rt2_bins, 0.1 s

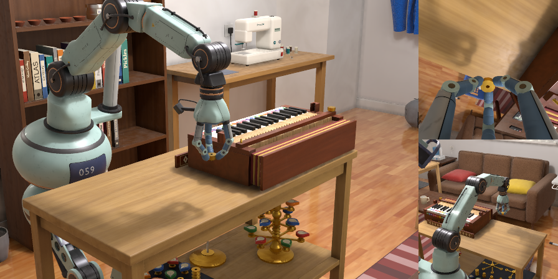R 605 -6 131, 0 0 -100, 9 100 0, 20, tips 0 -19 146, 15 9 146, -15 9 146. Base. Camera 1548 -1009 602, -66 69 -30, 73 69 -1

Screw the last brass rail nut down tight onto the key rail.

0 125 142 134 128 130 168 245 128 128 128 128 128 128 128 128 128 128 128 128
